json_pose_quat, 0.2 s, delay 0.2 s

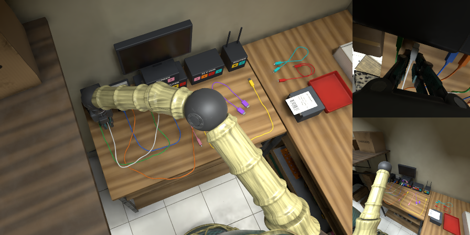R 788 239 63, -1 0 -100, 1 -100 0, 15. Camera 206 136 1320, 36 -13 -92, -36 -93 -1
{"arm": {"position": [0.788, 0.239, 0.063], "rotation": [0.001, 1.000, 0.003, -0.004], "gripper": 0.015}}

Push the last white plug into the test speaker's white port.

{"arm": {"position": [0.803, 0.239, 0.063], "rotation": [0.001, 1.000, 0.003, -0.002], "gripper": 0.000}}
